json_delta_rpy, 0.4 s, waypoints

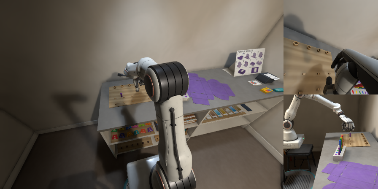R 717 -18 921, -4 -10 -99, 84 -54 2, 21, tips 24 36 154, 24 97 157, 9 61 106, -14 57 94, -30 55 84. Base. Camera 22 137 1519, 70 -17 -69, -24 -97 0

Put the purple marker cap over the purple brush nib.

{"arm": {"position": {"x": 42.2, "y": 154.7, "z": -38.9}, "rotation": {"roll": 0.6, "pitch": 0.2, "yaw": 2.4}, "grip": 0.15, "thumb": {"thumb_x": 0.0, "thumb_y": 0.1, "thumb_z": 0.0}, "index": {"index_x": -0.1, "index_y": -0.7, "index_z": -0.1}, "middle": {"middle_x": 0.0, "middle_y": 0.0, "middle_z": 0.1}, "ring": {"ring_x": -0.1, "ring_y": 0.1, "ring_z": -0.1}, "little": {"little_x": 0.4, "little_y": -0.1, "little_z": 0.1}}, "base": {"forward": 0.0, "left": -0.1, "turn_left": 0.0}}
